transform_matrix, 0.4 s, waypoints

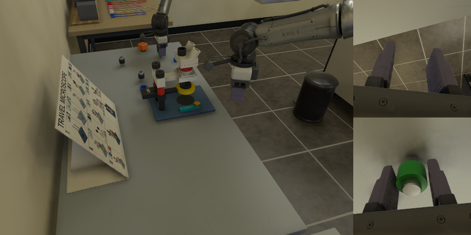R 355 -347 35, 1 0 -100, 0 -100 0, 41. L 280 410 233, 0 0 -100, -45 -89 0, 44. Base. Camera 645 1016 694, -21 -74 -64, -96 27 -1
right matrix: 1.000 -0.001 0.005 0.355 -0.001 -1.000 0.001 -0.347 0.005 -0.001 -1.000 0.035; gripper: 0.041
left matrix: 0.891 -0.454 0.002 0.280 -0.454 -0.891 -0.003 0.410 0.003 0.002 -1.000 0.233; gripper: 0.044
base: 0.000 0.000 0.000

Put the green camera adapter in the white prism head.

right matrix: 1.000 -0.002 0.006 0.355 -0.002 -1.000 -0.001 -0.347 0.006 0.001 -1.000 0.035; gripper: 0.031
